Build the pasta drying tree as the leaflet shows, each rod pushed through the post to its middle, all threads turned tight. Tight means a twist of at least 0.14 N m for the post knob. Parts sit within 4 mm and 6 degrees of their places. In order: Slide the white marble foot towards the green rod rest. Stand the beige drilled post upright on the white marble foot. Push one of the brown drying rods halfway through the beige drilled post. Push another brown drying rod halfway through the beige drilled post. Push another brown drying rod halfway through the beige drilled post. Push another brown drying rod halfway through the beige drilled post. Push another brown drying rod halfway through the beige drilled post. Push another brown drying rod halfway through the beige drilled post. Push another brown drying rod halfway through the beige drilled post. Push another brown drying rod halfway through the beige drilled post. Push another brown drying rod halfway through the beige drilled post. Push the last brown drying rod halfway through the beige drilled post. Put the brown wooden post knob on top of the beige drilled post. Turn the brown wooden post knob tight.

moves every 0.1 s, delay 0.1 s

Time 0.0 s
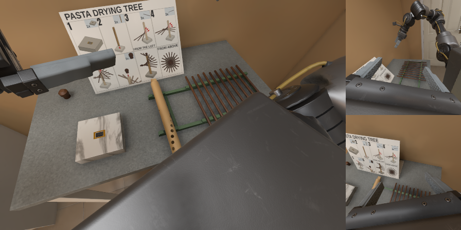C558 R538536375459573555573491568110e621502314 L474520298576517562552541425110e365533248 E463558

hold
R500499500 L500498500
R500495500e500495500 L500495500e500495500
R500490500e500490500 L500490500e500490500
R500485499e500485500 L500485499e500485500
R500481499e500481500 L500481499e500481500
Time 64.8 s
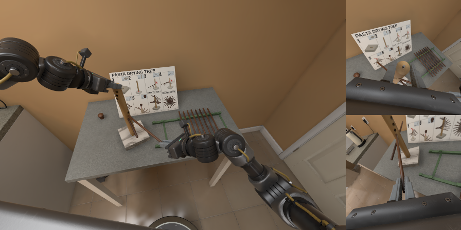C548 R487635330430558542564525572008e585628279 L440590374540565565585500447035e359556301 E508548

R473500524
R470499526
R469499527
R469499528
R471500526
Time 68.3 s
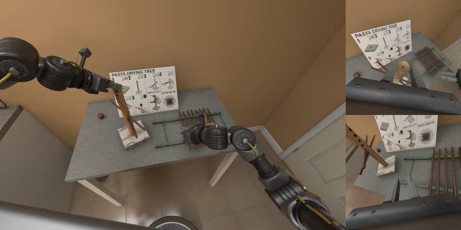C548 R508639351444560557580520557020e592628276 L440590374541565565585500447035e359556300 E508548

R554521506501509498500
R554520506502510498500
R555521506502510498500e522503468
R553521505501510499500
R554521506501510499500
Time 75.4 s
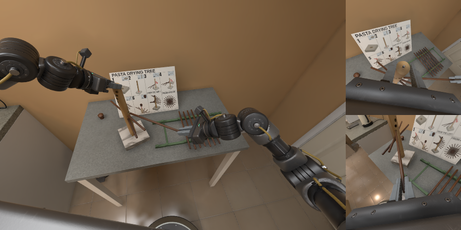C548 R506630342427560533541500591008e603613288 L440590374541565565585500447035e359557301 E508548

R492500503
R492500504
R494499503
R496499501
hold
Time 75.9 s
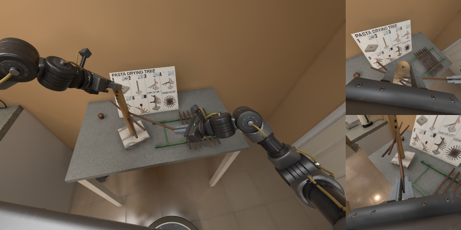C548 R503631344427560533541500591008e600613290 L440590374541565565585500447035e359557300 E508548

hold
hold
R498499501
R495500503
R489500505e488503504
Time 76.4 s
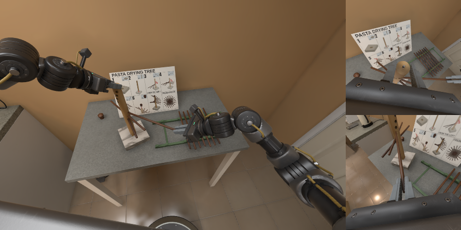C548 R502630344427560533541500591008e599613290 L440590374540565565585500447035e359557301 E508548

R484500507
R477499509
R472499512
R467500515
R464500516
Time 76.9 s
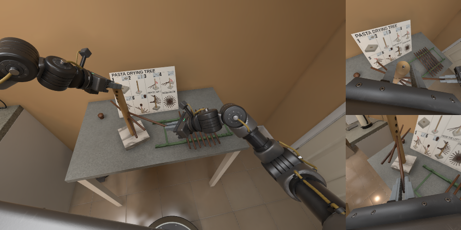C548 R491630349427560533541500591008e590613295 L440590374540565565585500447035e359556301 E508548

R462499517
R462499517
R464499516
R468499514
R477499510e476496505
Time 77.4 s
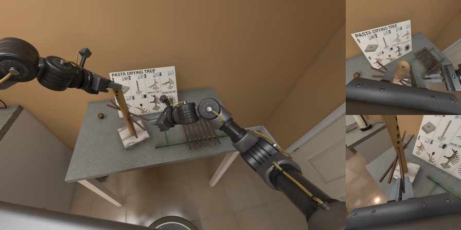C548 R473630357427561532541500591008e573609302 L440590374541565565585500447035e359556300 E508548

R486499506
R494499503
R498499501501500500515
hold
hold
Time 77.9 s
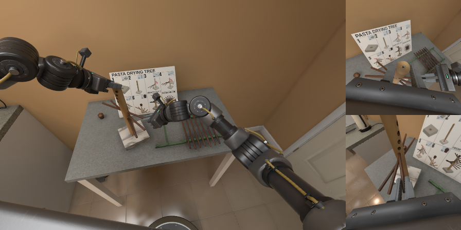C548 R466630361428560533541499591017e565607304 L440590374541565565585500447035e359556301 E508548

hold
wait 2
R504497498
R509493496
R517487493
R525483490500501501500
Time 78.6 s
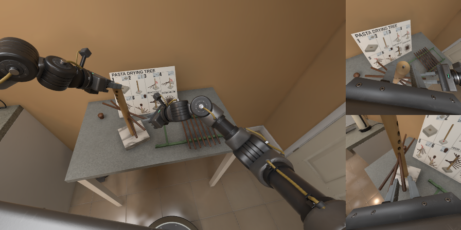C548 R468629360428560533541499591023e567607304 L440590374541565565585500447035e359556300 E508548

R534486490499503501500
R541494491499506501500
R546505495498510501500e534515481
R549516499498512502497
R551523501498514502500
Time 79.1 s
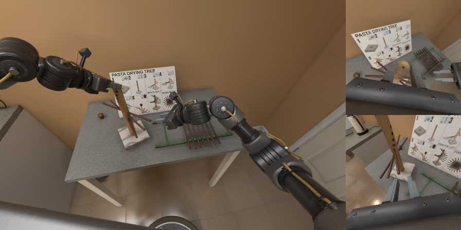C548 R485625356430560539549501587023e582610299 L440590374541565565585500447035e359556300 E508548

R553526502498515502500
R553526502499516502500
R553526503499516502500
R553526502499516502500e527518461
R552526502498515503500e524516461
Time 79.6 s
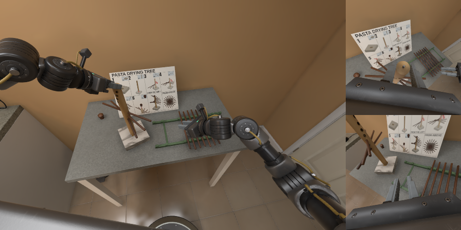C548 R512638357440559555570506571020e600621282 L440590374541565565585500447035e359557300 E508548

R552526502498515503500e522513462
R553526503499516502500
R553526502499516502500
R554527501498516502500
R553526501499515502500
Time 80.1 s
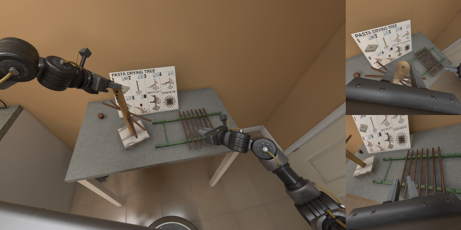C548 R537650358453558566585511551020e611626263 L440590374541565565585500447035e359556300 E508548

R553526502499515502500
R548526503499514502500
R542527503499513502500
R529527504499510501500
R517526505499507500500e490508494
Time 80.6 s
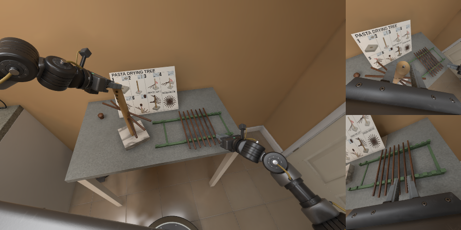C548 R563664360469559575595516527020e617628250 L440590374540565565585500447035e359556301 E508548

R505519505
R500513503
R499505502
hold
hold
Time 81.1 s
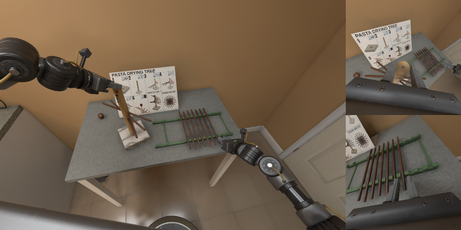C548 R570674362475560576597517519020e613630249 L440590374541565565585500447035e359556300 E508548

hold
hold
hold
R499500500
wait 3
R499502502
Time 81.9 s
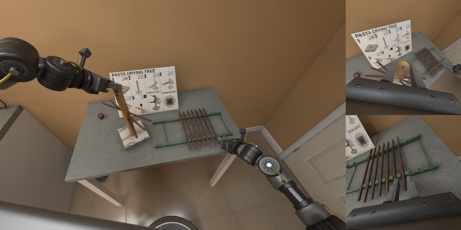C548 R569674362475560576597517519020e613630250 L440590374541565565585500447035e359556300 E508548

R497505505
R496508507
R496511507500501500500
R497512504
R497513501
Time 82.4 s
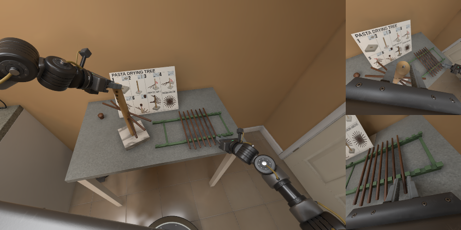C548 R567678365475560576597517518020e610631252 L440590374541565565585500447035e359556300 E508548

R498511499
R499508499
hold
R500501500
hold
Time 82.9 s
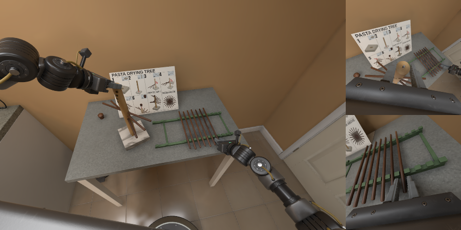C548 R567683365475559577597517518020e608633252 L440590374541565565585500447035e359556300 E508548

R500500500500500500479
hold
hold
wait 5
R500495499
R500490499
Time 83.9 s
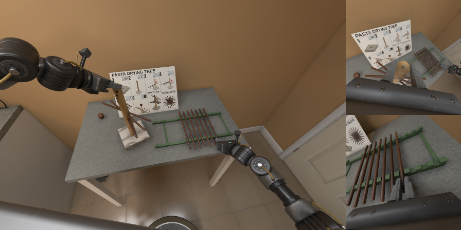C548 R567683365475560576597517518008e608633252 L440590374541565565585500447035e359556301 E508548

R497481500501498500500
R494473500501496500500
R486464501501492499500
R478460500501488498500e509490513
R471456501502484498500
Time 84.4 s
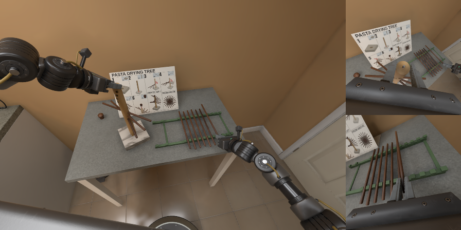C548 R564672365471559576596516524008e612630254 L440590374540565565585500447035e359557301 E508548

R467455500503482498500
R467457500503481498500
R469461500503480497500
R475468499503480497500
R479474499503480498500
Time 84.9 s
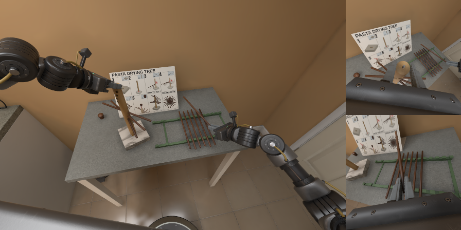C548 R548650365452557567584509553008e615622266 L440590374541565565585500447035e359556301 E508548

R481477498502480498500
R483479498502480497500
R484480498503480497500
R484480498503480497500
R484480498503480497500
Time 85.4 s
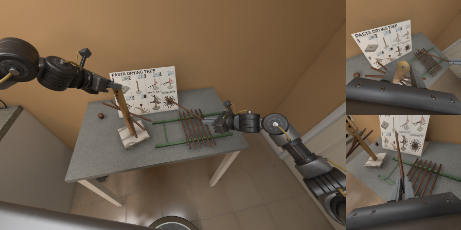C548 R538638365434557549561502579008e616612279 L440590374540565565585500447035e359556300 E508548

R485480497503481497500
R485480497503481498500
R485481497503481498500
R483483498503482498500
R481486499502484497500
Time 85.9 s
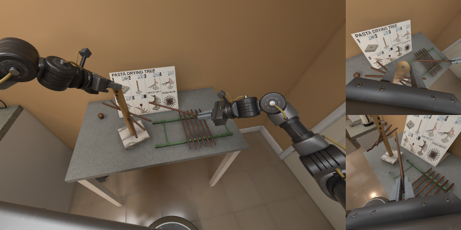C548 R530628363424558528531495595008e613600293 L440590374540565565585500447035e359556301 E508548

R476492500501488498500e484480522
R472498501501492499500
R472502502501496499500
R476503502
R483502501
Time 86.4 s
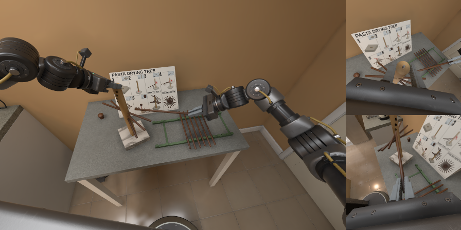C548 R517625364421560514511492599008e604593303 L440590374541565565585500447035e359556300 E508548

R490501500
hold
hold
hold
hold
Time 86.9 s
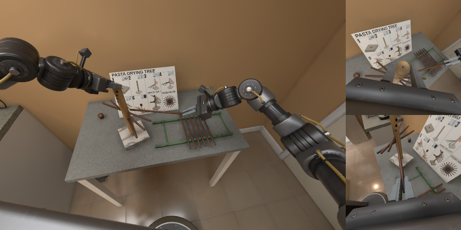C548 R512625364422560514511491599008e600593304 L440590374541565565585500447035e359556300 E508548

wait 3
R499499500
R496498501
R493498501
R491499501
R491500501
R493500500
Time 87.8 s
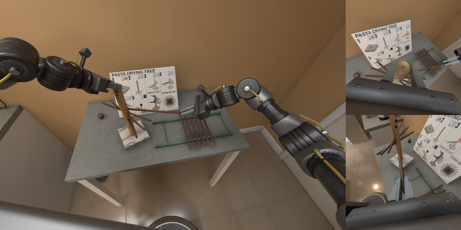C548 R510625365422560514511491599008e599593305 L440590374541565565585500447035e359556300 E508548

hold
hold
hold
R498499500
R494499501
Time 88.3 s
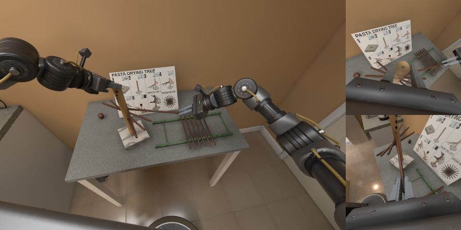C548 R508625365421560514511491599008e597593306 L440590374540565565585500447035e359556301 E508548

R487500501
R481500501
R475500502
R470499503
R464499504
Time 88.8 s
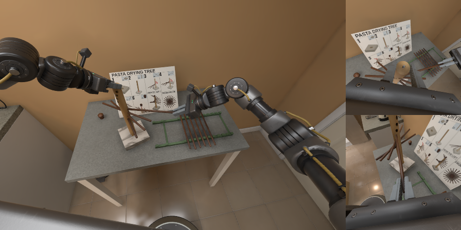C548 R499625366421560514511492599008e592592308 L440590374540565565585500447035e359556301 E508548

R460499504
R458500504
R458500504
R460500504
R465499504
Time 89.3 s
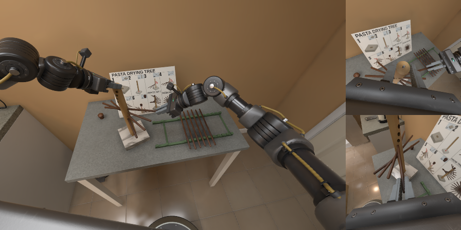C548 R480625368421560514511492599008e575590313 L440590374541565565585500447035e359556300 E508548

R474499502
R484499501
R493499500
R499499500
hold
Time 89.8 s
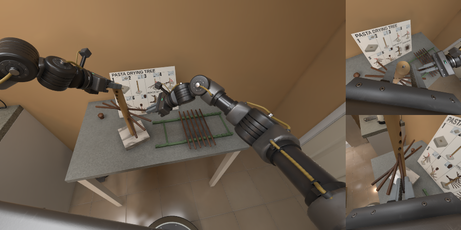C548 R468625369422560514511491599008e564587315 L440590374541565565585500447035e359556300 E508548

hold
hold
R500499498499502501500 L500499499500501500500
R500499497498503501500 L500499499500503500500
R499499494496506501500e502512495 L501499499500506500500
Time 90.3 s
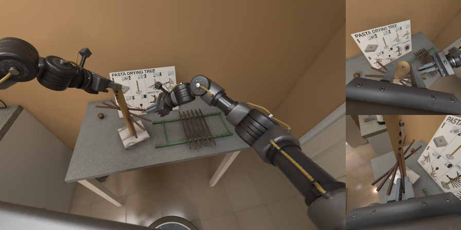C548 R468625369422560514512492599008e565588315 L440590374541565564585500447035e359556300 E508548

R499499491495508502500e503516493 L501499499500509500500
R498500489494511503500e505520491 L501499498501512500500
R497500487492513503500e504521490 L501499498501514500500
R496499486491514503500 L501499498501514500500
R496499487491514503500 L501499499500513500500
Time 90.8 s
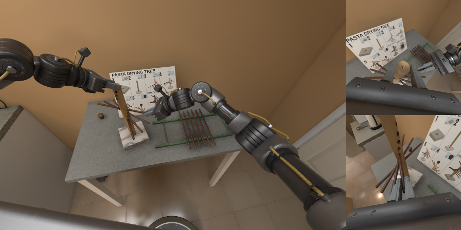C548 R467625364423560521529504596009e566595311 L440590374552565556574500432035e357557298 E508548

R495499488492513504500 L501499499500513500500
R495499488492514504500 L501499499500513500500
R495499488492514505500 L501499499501513500500
R494499488492514505500 L501499499501513500500
R493499488493514505500 L501499499501513500500
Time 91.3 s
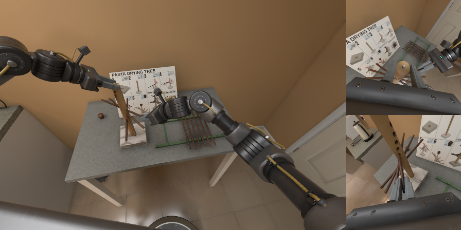C548 R464625358425559530549519585009e566604306 L441590373563565543556500417035e357557297 E508548

R492499489493514505500 L501499499501512500500
R492499489493514506500 L501499499501512500500
R492499489493514506500 L502499499501512500500
R491499490493514506500 L502499499501512500500
R491499490494514506500 L501499499500512500500
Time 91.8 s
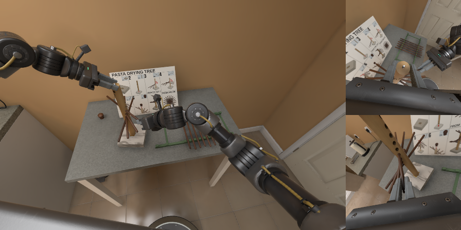C548 R460625352428557540564534569009e563612300 L441590373572564527535500406035e360557301 E508548

R490499491494514506500 L501499499500512500500
R490500491495514505500 L501499499501512500500
R490500492496513504500 L501499498501512500500
R491500493498512503500 L502499498501510500500
R494500496498508501500 L502499499500506500500
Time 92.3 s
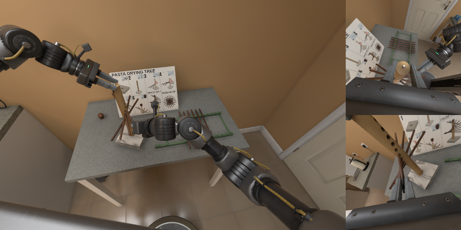C548 R455625348433554551574545550009e557619293 L440590372576564511514500401035e364555307 E508548

L502499500500503500500
R500500500499500500500 L501499500500499500500
R502501500500498500500e499501498 L501499500500497500500
R503501501500498499500 L501499500500496500500
R502501501500499499500
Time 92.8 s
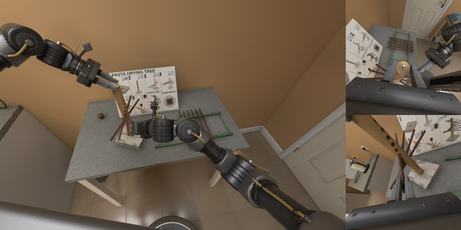C548 R455625348433553552574546549009e556620292 L441590372576565509512500401035e366554308 E508548

L500499500500497499500
R501501500499500500515
hold
hold
R501500500500501499500
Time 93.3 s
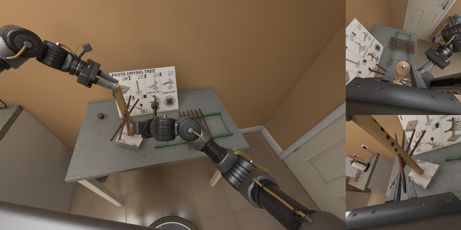C548 R455625348432553550573546550014e557620292 L441590373576564510514500401035e365555307 E508548

hold
R500499499 L501499499
hold
hold
hold
R504497497 L500499499501500500504
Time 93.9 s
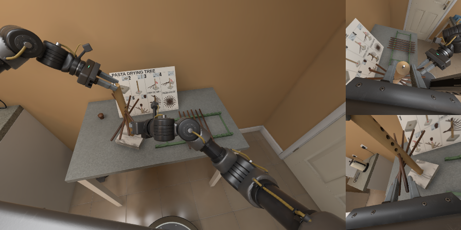C548 R455625348433554551574546549024e556620292 L441590373576564511515499401035e365555307 E508548

R508494494 L500499499501500500523
R515489490
R522486486
R530489486500501499500
R537495489500502499500
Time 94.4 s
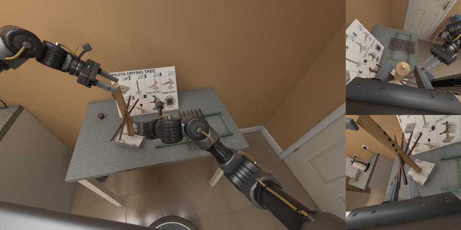C548 R462620344433554551574546549024e559621292 L441590373576564512515500401058e364555307 E508548

R544506496501504498500e528508492 L500500500500498500500
R548516502501505497497e534512486 L500500500500495500500
R550523506501505496500e537512481 L500500500500491500500
R551525508501505496500 L500500500500487500500
R550525508502506497500 L500499500500484500500
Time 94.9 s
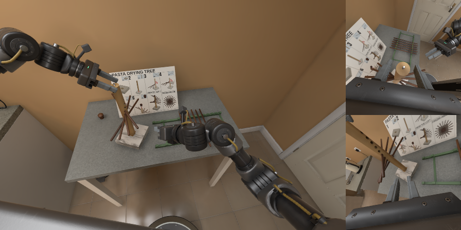C548 R483625343439556556579542545021e574625286 L441590373575564517522500402058e363556305 E508548

R551526509502506497500 L500500500500482500500
R551526508502506497500 L499499501500481500500
R551526509502506496500 L499500501500481500500
R551526509502506496500 L500499501500481500500
R550526509501506497500e527504471 L500500501500482500500
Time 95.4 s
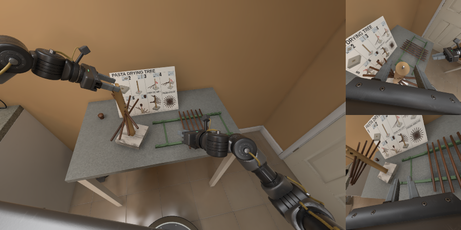C548 R512640348450558564586535537021e594630272 L440590373564564541554500416058e358558298 E508548

R550526508501506497500 L499499501500482500500
R551525509502506497500 L499500500500482500500
R552525509502506496500 L500500500500482500500
R551526509502506496500 L500500501500484500500
R550526508502506497500 L500499501501489500500
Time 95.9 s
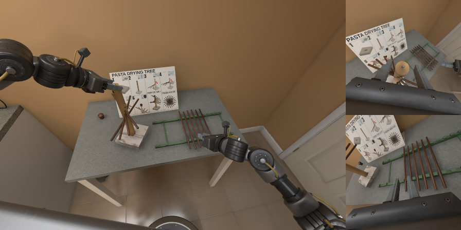C548 R536652352459559570591529529021e608630258 L440590374550564558576500435058e357558298 E508548

R550526509502506497500 L499500501500493500500
R545525508502506497500 L500501500500496500500
R538526508501505497500
R526527508501504498500 L500500499
R515524508501503498500
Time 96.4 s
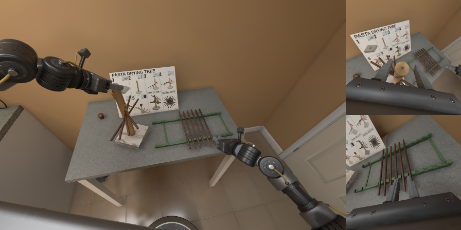C548 R561667357470559575595523520021e616629250 L440590374542564564584500445058e358558300 E508548

R504519506e490507499
R498512504
R497506501
R499502500
hold
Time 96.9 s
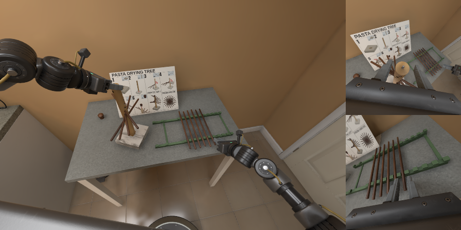C548 R563674359472559576596522519021e613631249 L440590374542564564584500445058e359558299 E508548

hold
hold
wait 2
L500501500
R500500501
L500501500
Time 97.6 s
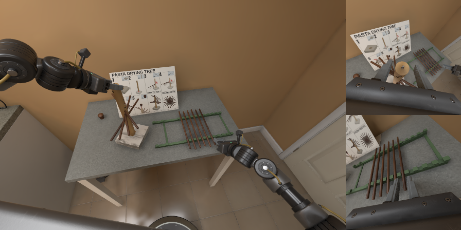C548 R562674360472559576596522519021e612631249 L440590374542564564584500445058e359558300 E508548

hold
hold
hold
R498502502
R497505505 L499500499
R495508507 L498500499
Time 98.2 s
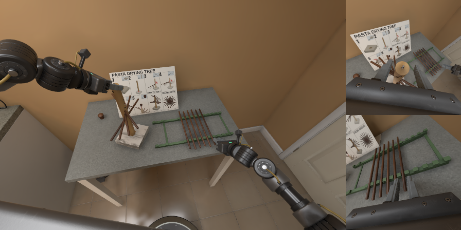C548 R562675360472559576596522519021e612631250 L440590374542564564584500445058e358558300 E508548

R496511507
R496513505 L499500500
R497513501
R498511499
R499508499
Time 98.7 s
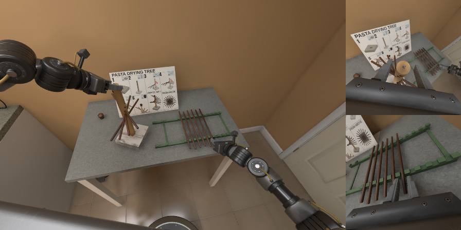C548 R560681363472559576596522519021e608632252 L439590374542564564584500445058e358558299 E508548

R499504500
R499501500
hold
R500500500500500500479 L500500499500500500460
L500500499500500500460e499497499
L500500500500500500460e499496499
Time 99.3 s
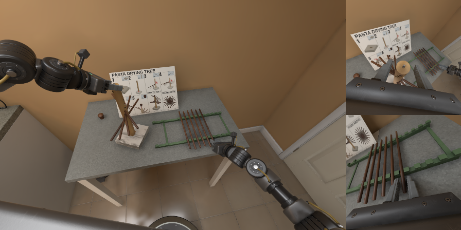C548 R559683363472559576596522519021e607633252 L439591373542564564584500445058e358558299 E508548

L500499500500500500460
L500499500500500500461
hold
hold
hold
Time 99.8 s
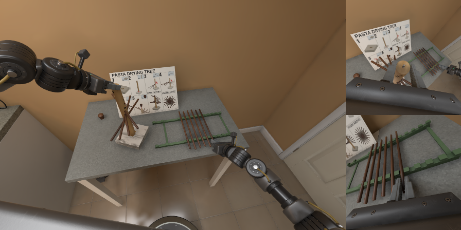C548 R559683363472559576596522519008e607633252 L439591374542564564584500445035e358557299 E508548

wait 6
R500495500 L500498499
R500490499
R498482498500499500500
R494475495500498500500
R487467490501494500500
R479465484501490499500
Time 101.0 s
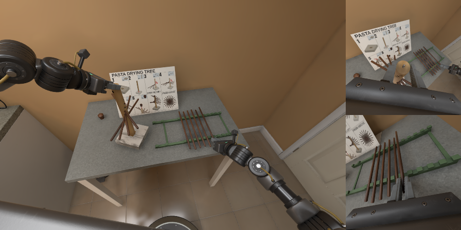C548 R558676362471559576596522520008e610632252 L439591373542564564584500445035e358557299 E508548

R472463478501487498500e512493502
R468462475501485499500e511492505
R466460473501484499500e511490510
R466460473501484498500
R465461472501483498500
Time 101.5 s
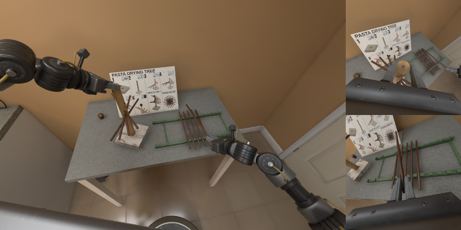C548 R546659352458558570591519538008e616627254 L439590373542564564584500445035e358557299 E508548

R465461472501483499500
R465460472500483499500
R465460472500483498500
R466461473500484498500
R466462473501484498500
